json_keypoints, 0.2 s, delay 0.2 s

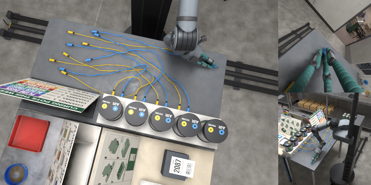R 320 408 21, 8 86 -50, 4 50 87, 18. Base. Camera 773 46 1058, -20 -1 -98, -19 98 3
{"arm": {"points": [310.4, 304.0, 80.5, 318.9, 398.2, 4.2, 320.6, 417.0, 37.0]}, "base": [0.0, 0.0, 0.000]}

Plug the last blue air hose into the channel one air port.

{"arm": {"points": [311.0, 305.1, 86.9, 320.1, 402.9, 17.2, 321.1, 413.2, 34.8]}}
